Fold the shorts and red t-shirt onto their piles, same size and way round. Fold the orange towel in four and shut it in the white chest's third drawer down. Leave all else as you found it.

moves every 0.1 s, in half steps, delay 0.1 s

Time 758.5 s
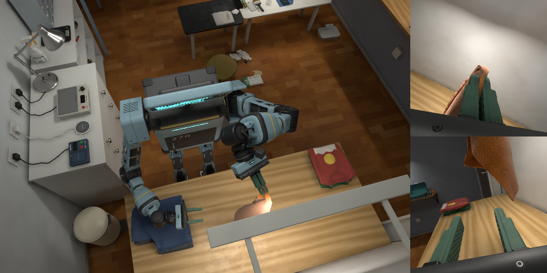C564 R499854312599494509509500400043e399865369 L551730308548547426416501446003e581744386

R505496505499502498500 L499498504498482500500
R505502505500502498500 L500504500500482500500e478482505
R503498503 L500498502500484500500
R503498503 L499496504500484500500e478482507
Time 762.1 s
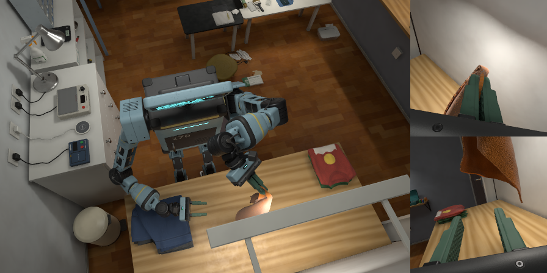C564 R504852320599490499499500400043e388860366 L551730309567547442434500425003e568734388

R538486547501524496500
R543484544500526494500
R545482540500526494500
R550480531500526494500e525484457
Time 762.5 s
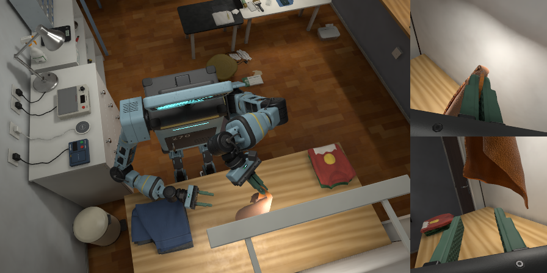C564 R512849330597486481481500402043e388862370 L551730309567547442434500425003e568734388

R552478521500528494500e544490457
R556480514500528494500e567514488
R559480511498528493500e581530512
R560478507496528493500e587532524
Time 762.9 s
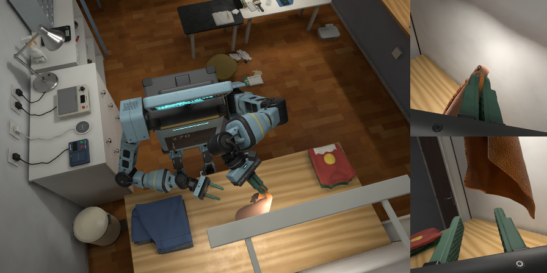C564 R524844335591481462462500408043e398862364 L551730309567547442434501425003e568734388

R559478505496526493500e590528527
R557478502496526493500e589522531
R556478500496524493500e587516530
R554478497497522495500e584508527
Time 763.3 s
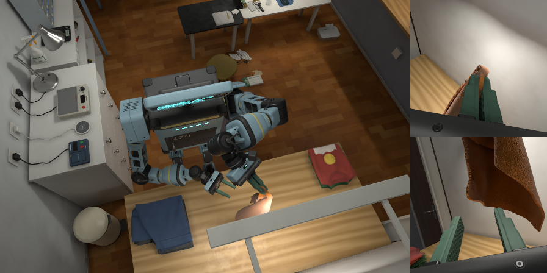C564 R536840337581475446444500417043e417868370 L551730309567547442434500425003e568734388

R549482492497520495500
R543482492497516495500
R535486492499512496500
R520492495499508498500
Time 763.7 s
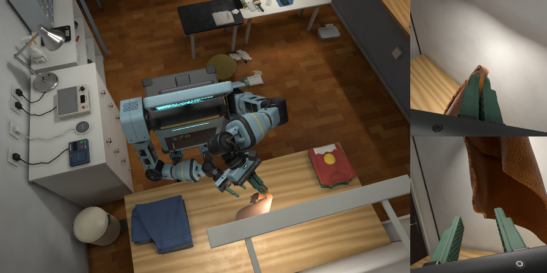C564 R547835336571470436433500426043e434869375 L551730309567547442434500425003e568734388

hold
hold
hold
hold
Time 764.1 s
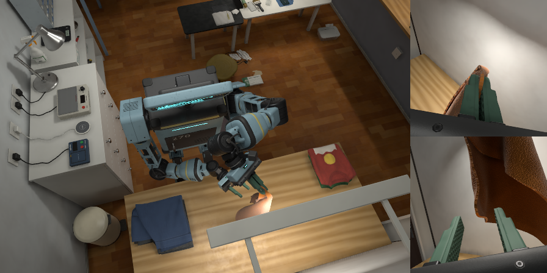C564 R550834335568469434430500428043e438868376 L551730309567547442434500425003e568734388

hold
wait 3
R508496494
R516494485500500500497
R522490479
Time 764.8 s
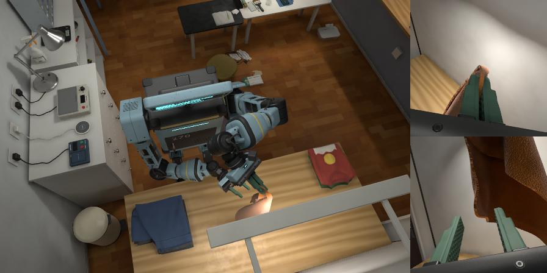C564 R551834334568469434430500428043e438868376 L551730309567547442434500425003e568734388

R525490475
R527488474
R529488474502498500500
R529488474
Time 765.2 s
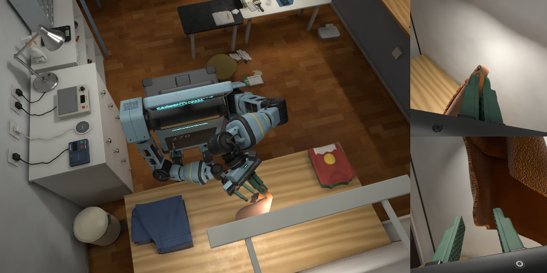C564 R556831329568469434430500428040e443865373 L551730309567547442434500425003e568734388

R527488476500500502497
R522490479500500502497e519480480
R518492484e514480477
R511496490e508486485
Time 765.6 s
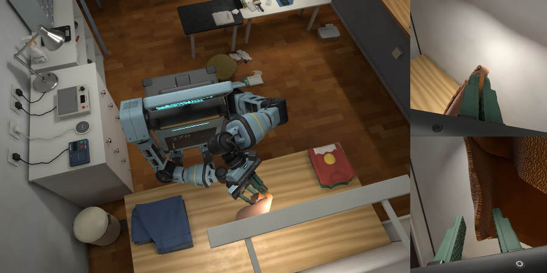C564 R562829324569469434431500428037e449861370 L551730309567547442434500425003e568734388

hold
hold
hold
hold
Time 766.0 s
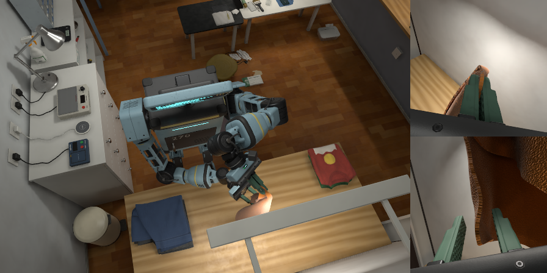C564 R563829323569470434431500428037e450859368 L551730309567547442434500425003e568734389

hold
hold
hold
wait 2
R500500500500500500463
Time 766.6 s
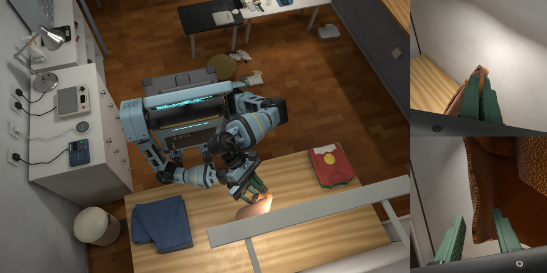C564 R563829323569470434431500428037e450859368 L551730309567547442434500425003e568734389

hold
hold
hold
hold
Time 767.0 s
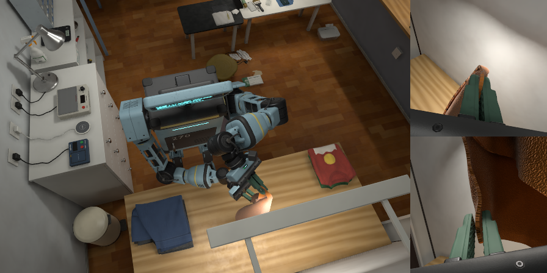C564 R563829323569470434431500428004e450859368 L551730309567547442434500425003e568734389

hold
hold
hold
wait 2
R492504498503498503500 L510502502500504500500
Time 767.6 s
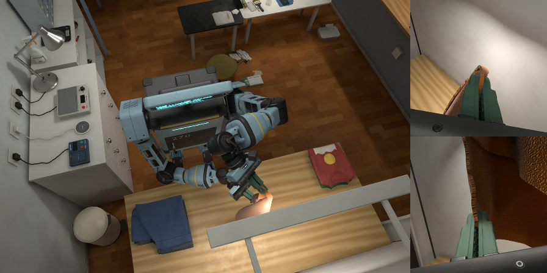C564 R563829323569470434431500428003e450859368 L551730309567547442434500425003e568734389

R486508497505494505500 L517506504502510500500e530498520
R483510496505494505500 L523510508503514503500e540496531
R480508497505492505500 L524510510503516503500e544500530
R478508497506492508500 L527512509503518503500e549510525
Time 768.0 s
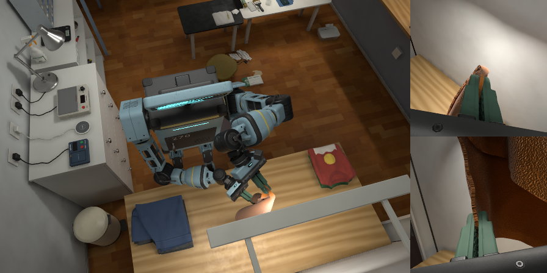C564 R560830322572474436433500425003e446860367 L555732310561549438429501430003e573733392

R478510497506492508500 L527516507503518503500e552518521
R479508495508490508500 L529516507503520505500e556522524
R476506496508490510500 L529516509503522505500e553520528
R474506498508488510500 L530518512503522503500e553524528
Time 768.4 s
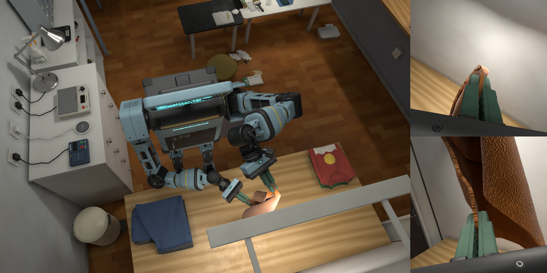C564 R555832321577482439438501421003e439860362 L561735312551552431419500441003e584737397

R474508498508488510500e457484466 L531520510504524501500e553532526
R475508494507488512500e458478463 L532522510506524501500e554542522
R475504494507488512500 L534522511505524503500
R472508495507486512500 L534528511505526503500
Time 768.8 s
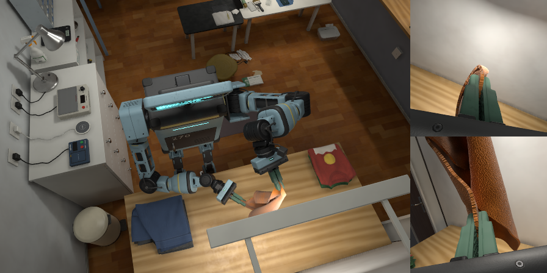C564 R549834320583492445445500417003e430856354 L568739315537555425410500456003e595743403

R472506495507486512500 L534526513503528503500
R476504496507488512500e459446448 L532526512506526501500
R480502499507488514500e461408426 L530526512506524501500
R482502499505486514500e465364411 L529526509506524501500
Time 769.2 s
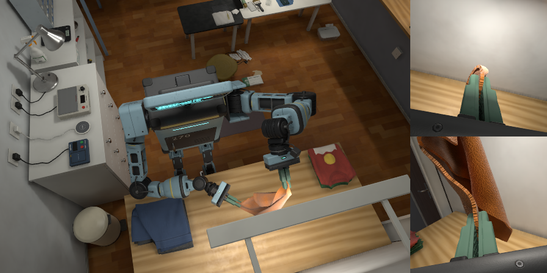C564 R543835319588503452452500412003e420847344 L575745317522558421404500474003e606752409

R479504495505488514500e474340417 L529526509504524501500
R477504494507488514500e483338438 L529528509504524501500
R475502494508486517500e490342458 L532532512506526501500
R473500493508486517500e492354473 L534536513506528500500
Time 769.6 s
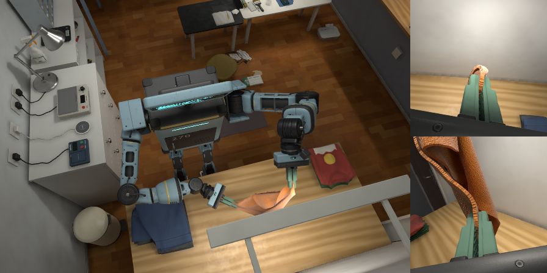C564 R539835318591513460460500408003e414817328 L581751319507561421400500491003e612760415

R471500491506486518500e495372488 L536540513506530500500
R473500493506486518500e494394499 L534540513506530500500
R475494494506486518500e493408504 L531538514506532500500
R475496494506484518500e492424508 L531544514508532500500
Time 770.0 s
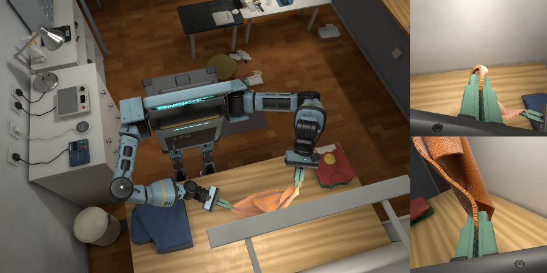C564 R532834316592526470469500405003e413790325 L588759322490564424401500513003e617768421

R477496494506484518500e491434510 L531544514507530498500
R477492494504486517500e493438513 L531542514505530497500
R477494494504486517500e495444513 L530546514507532498500
R479490495502484517500e495450513 L530544514507530498500
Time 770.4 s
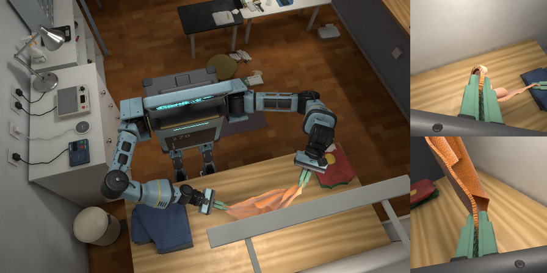C564 R527833315590538481479501402003e411775327 L595769325474568431406500535003e619774425

R479488495501484519500 L528546513507530498500
R479490495501486519500 L526548511507530496500
R481488493502486517500 L526546513505530495500
R483488494502486517500 L524546512505528495500
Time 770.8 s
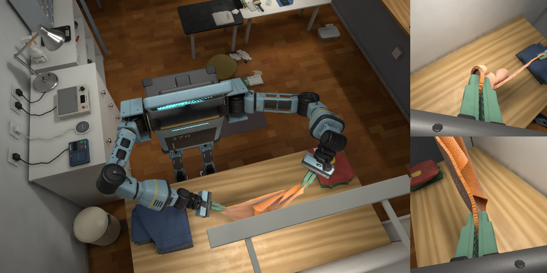C564 R523831314586550491490500401003e410765330 L601779328462572442416500555003e620779426

R485488494500486516500e494488507 L524548512505528497500
R486488497500486516500e491496504 L522548512505528495500
R485486494500488515500e491500502 L520548509505528495500
R487488495500488515500e494502499 L518548509505528495500
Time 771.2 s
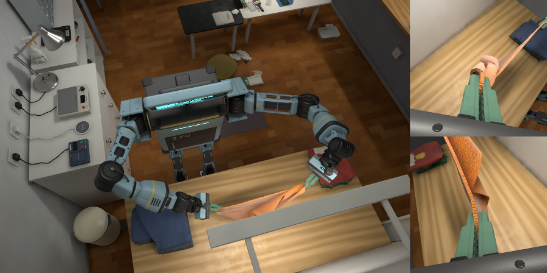C564 R519828312580560500500500400003e409762331 L606789330453575453429500571003e621781425

R489484495499486514500e498500500 L518546511503526495500
R488486497498486516500e502500500 L516546510503526495500
R492482498499488514500e504498501 L514542510503524497500
R492486498500488515500e506500500 L512544509503524497500
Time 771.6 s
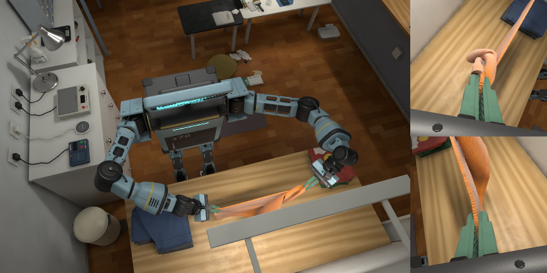C564 R517824311572569506509500400003e408762331 L610798332447577465445500583003e620783422

R495490497499490514500e509502498 L513544507503522495500
R497482497497490512500e508498500 L511538507501522494500
R496484499497490512500e509500498 L510538509501522496500e497500487
R494486499499490510500e509502498 L508536508503520497500
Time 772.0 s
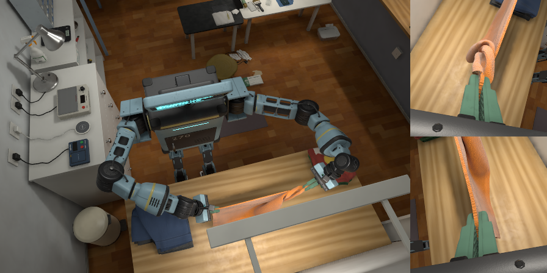C564 R516822311565576511516500401003e410761331 L612808334445580475459500591003e620785419

R497486497498490510500e509502498 L509532506501518496500
R497486497498492510500e510500501 L507532506501516496500
R498492500500494508500 L507532506503514497500
R498488500499494506500 L505522503501514496500
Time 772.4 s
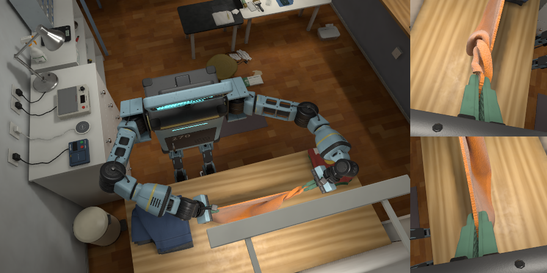C564 R515819310558580513522500402003e412762331 L614815335444581483471500596003e619786416

R498496500 L503518503
R500498500500498502500
R500498500
hold
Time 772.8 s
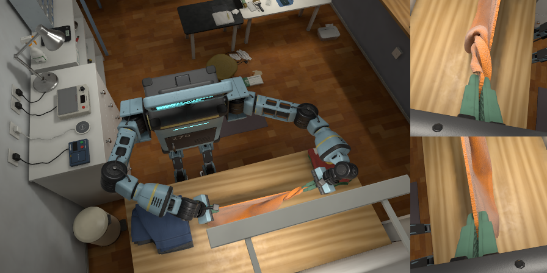C564 R515818310556582514524501403003e414761331 L614818336444582486475500597003e619786415

hold
hold
hold
hold
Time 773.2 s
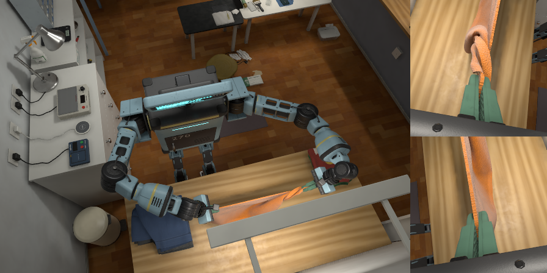C564 R515818310556582514524500403003e414761331 L614818336444582486475500597003e619786415

hold
hold
hold
hold
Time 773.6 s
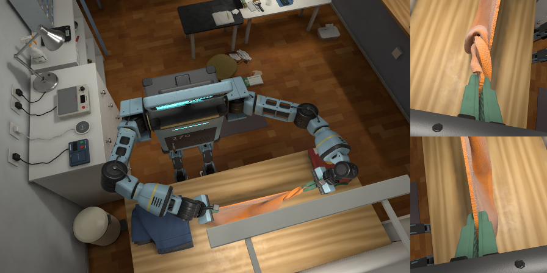C564 R515818310556582514524500403003e414761331 L614818336444582486475500597003e619786415

hold
hold
hold
hold
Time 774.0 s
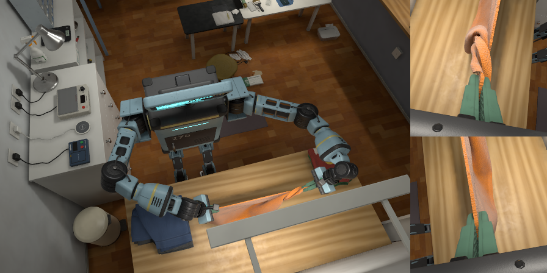C564 R515818310556582514524500403003e414761331 L614818336444582486475500597003e619786415

hold
hold
hold
hold
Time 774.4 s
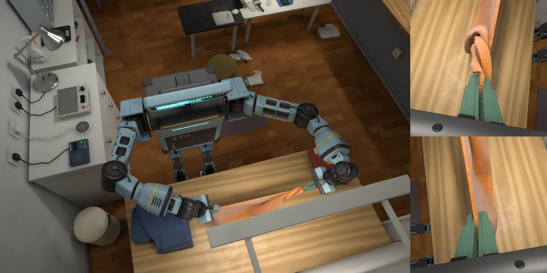C564 R515818310556582514524500403003e414761331 L614818336444582486475500597003e619786415

hold
R498500501 L498500501504496501500
L498500501507490504500
R500500502 L497500503509488504500
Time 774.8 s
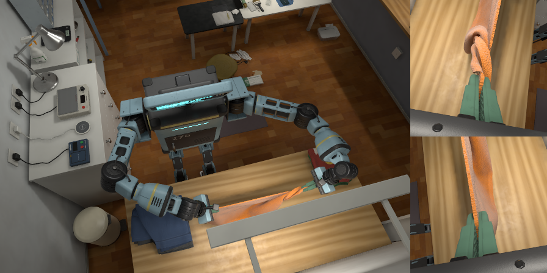C564 R515818311556582514524500403003e414761331 L614818336444582486473498596003e619786415

R499502504 L499502504511488505500
R499502504498498501500 L499502504511486507500
R497500503 L497502503511484507500
R499500504 L497502503511484507500
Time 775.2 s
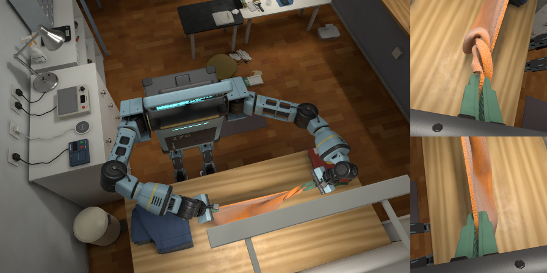C564 R515818311555582514525500403003e413761331 L614818336442580486463490593003e619787415

R499502504 L497502503513484507500
R499504504 L497502503513482507500
R499502504500500502500 L497500503513482507500
R499500506 L497500503513480507500
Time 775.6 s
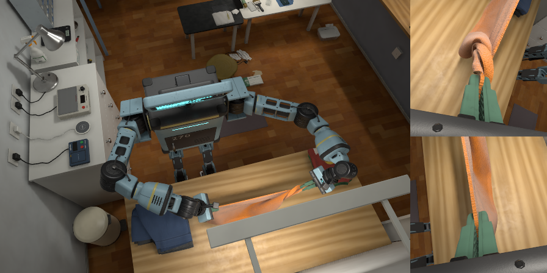C564 R514819312555582514525500403003e413761331 L613819337440578486453480586003e619787416

R499500506 L497502503515480508500
R497502503 L495502503515480508500
R497502503 L495502503516480508500
R499502504500500502500 L497502503516480510500
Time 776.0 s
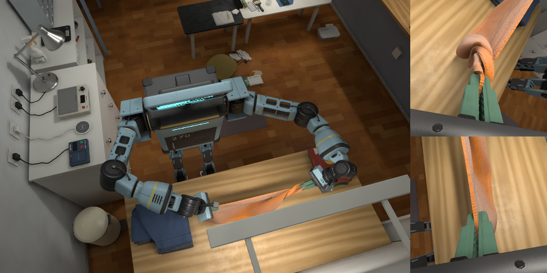C564 R514819313554583513524500403003e413760332 L612819338437576485443468576003e620788417

R499502504 L497502505516478510500
R499502506 L497502505516478508500
R499502506 L497502505518478509500
R499502506500498502500 L495502503518478511500
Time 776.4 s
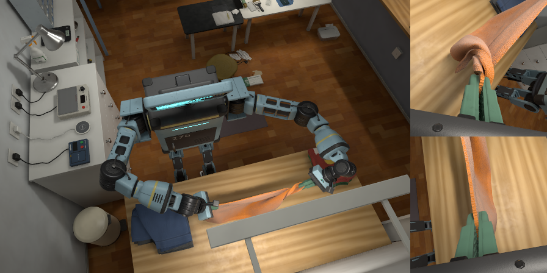C564 R514819314554583513524500403003e413760332 L611819339435574484435456561003e620789419

R499502504 L495502503518478511500
R499502506 L497502505520478511500
R499502506500500502500 L497502505520478509500e502494509
R499502506 L497502505520476509500
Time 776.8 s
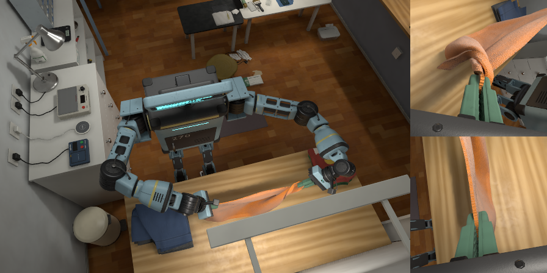C564 R514820315553584513525500403003e413759332 L610820340431571484430443543003e620789420

R499504506 L497502505522476510500
R499500506 L497502505522478512500
R497502505500500502500 L495502505522478512500
R497504505e503490505 L497502505522476510500
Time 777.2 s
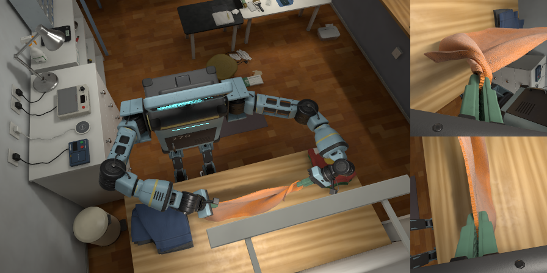C564 R513820316552584513524500403003e413759332 L609820341429568483430432521003e621789422

R498502508 L497502505522476510500
R500502508 L497502505524476510500
R499504506500498502500 L497504505524476510500
R499504504 L497504505524478510500
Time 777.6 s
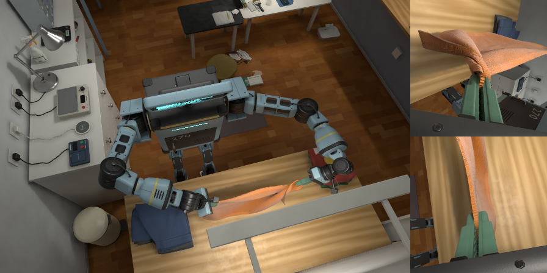C564 R513821318551585513524500403003e413757333 L609821342427566482433426496003e621789423

R499502506500500502500 L497504505526478511500
R498502508 L498502508526476511500
R498502508 L498502508527476509500
R499504506500498502500 L499502506525476508500
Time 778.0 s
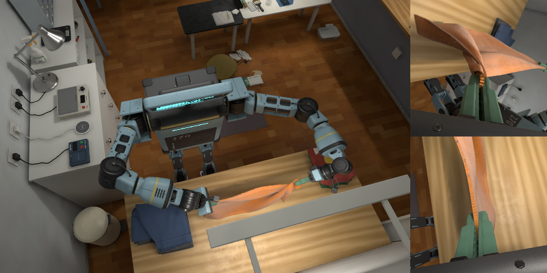C564 R513822319550585512524500403003e413756333 L608822343425564482442424471003e622790425

R499502506 L497502505526476511500
R499502506500500502500 L499502506526476511500
R499502506 L499504506527478509500
R499502506 L499502506527478509500
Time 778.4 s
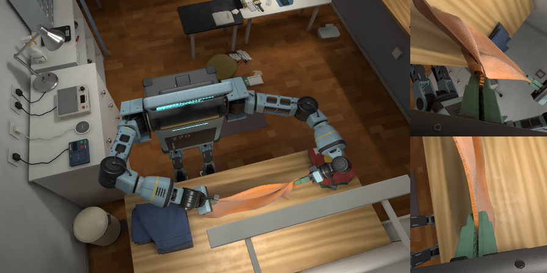C564 R512822320549586512524500403003e413756333 L608822344424562481454428447003e622790427

R496502507500498502500 L499502506527478509500e500492506
R496504507 L499504506527476509500
R499504506500500502500 L498502508529476507500
R499502506500500502500 L500502508529478507500
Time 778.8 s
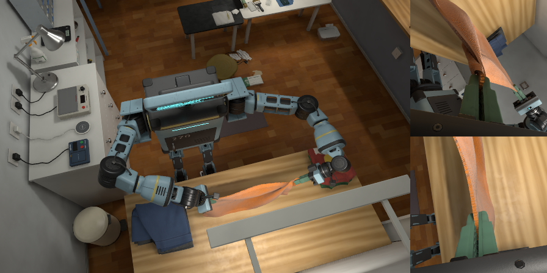C564 R512823322549587512525500403003e413755334 L607823346423561481469439427003e622789428

R499502506 L500502506527478509500
R499504506 L500504506527476507500
R498504508500500502500 L499504506527476507500
R498502508 L500502506527478507500
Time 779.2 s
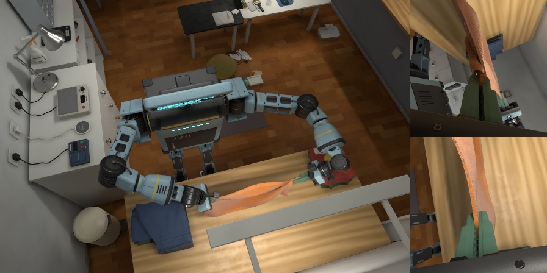C564 R512824323548587512524500403003e413755334 L607823347423561481486454412003e622789430

R498502508 L500502508529478507500
R499502506500498502500 L500502506529478507500
R499502506 L500502506527478507500
R499502506 L500502506528478505500
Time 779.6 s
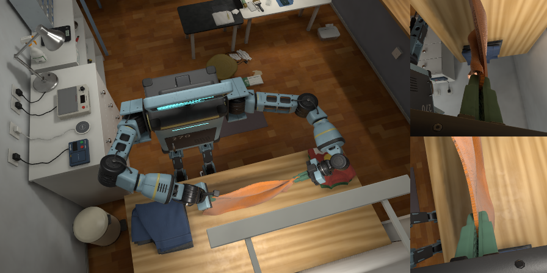C564 R511824324546588512525500403003e414754334 L607824348423561481503474404003e622790431

R499502506500500502500 L502502507526478504500
R499502506 L500502506526478504500
R499504506 L500504506526478504500
R497504505 L502504507526478504500
